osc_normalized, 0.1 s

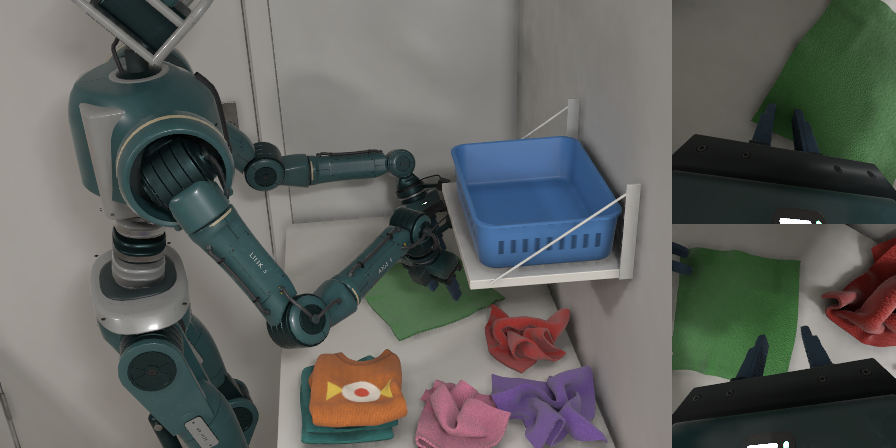R 532 -107 838, 39 24 -89, 52 -86 0, 46. L 605 130 786, 24 -40 -89, -86 -52 0, 24. Base. Camera -25 -1564 1845, 20 85 -48, 96 -27 -8

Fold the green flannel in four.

[-0.003, 0.005, -0.010, 0.000, 0.000, 0.021, 0.16, 0.000, 0.003, 0.009, 0.000, 0.000, 0.000, 0.55, 0.000, 0.000, 0.000]
